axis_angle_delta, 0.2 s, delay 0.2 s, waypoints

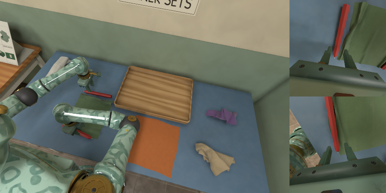R 323 30 81, 0 0 -100, 100 -7 0, 41. L 600 95 80, 2 -2 -100, -100 -2 -2, 38. Base. Camera 136 -342 874, 53 8 -85, 24 -97 5

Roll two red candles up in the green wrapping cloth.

right position: -0.4 3.5 -1.5; rotation: 0.17 -0.08 -0.98 2.5; gripper: 3.6
left position: 0.1 -2.5 -1.5; rotation: -0.01 -0.32 -0.95 1.0; gripper: 3.5
base: 0.0 0.1 0.0
